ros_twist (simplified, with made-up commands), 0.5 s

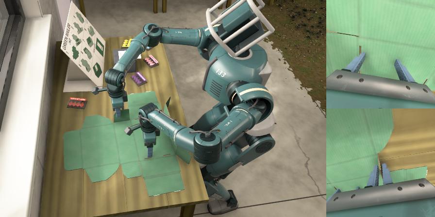R 541 0 60, 0 0 -100, 4 -100 0, 12. L 432 169 15, 1 0 -100, -3 -100 0, 83. Base. Camera 556 978 1111, -15 -67 -73, -98 19 3

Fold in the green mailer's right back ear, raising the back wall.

right_twist: {linear: {x: 0.000, y: 0.000, z: 0.001}, angular: {x: 0.00, y: 0.00, z: 0.00}}
right_gripper: {position: 0.000}
left_twist: {linear: {x: 0.000, y: 0.000, z: 0.000}, angular: {x: 0.00, y: 0.00, z: 0.00}}
left_gripper: {position: 0.083}
cmd_vel: {linear: {x: 0.000, y: 0.000}, angular: {z: 0.000}}
